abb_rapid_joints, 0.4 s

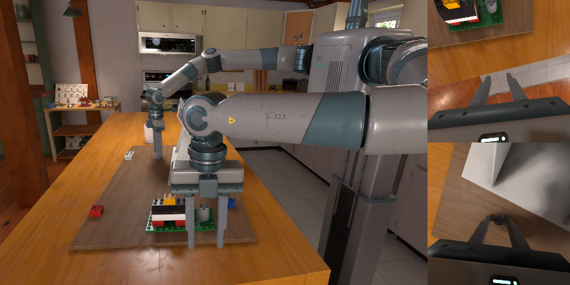R joints 90 33 -121 67 -77 62 19, 725 -321 1002, 0 0 -100, -20 98 0, 49. L joints 77 55 -84 93 82 -86 -59, 625 397 1080, 0 0 -100, -99 11 0, 46. Torso joints 915. Base. Camera 702 809 1430, -20 -93 -32, -98 20 3
T_ROB_R: MoveAbsJ [90.2,33.0,-120.7,67.0,-76.6,62.1,18.9], vmax, fine, tool0;
T_ROB_R: g_MoveTo 49.0;
T_ROB_L: MoveAbsJ [76.6,55.5,-83.6,93.2,81.9,-85.6,-58.7], vmax, fine, tool0;
T_ROB_L: g_MoveTo 46.0;
Set_torso [914.8];
Set_base [0.0,0.0,0.0];

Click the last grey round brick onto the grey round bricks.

T_ROB_R: MoveAbsJ [89.1,32.6,-120.6,66.0,-76.8,61.5,18.5], vmax, fine, tool0;
T_ROB_R: g_MoveTo 9.0;
Set_base [-0.1,-0.1,0.0];
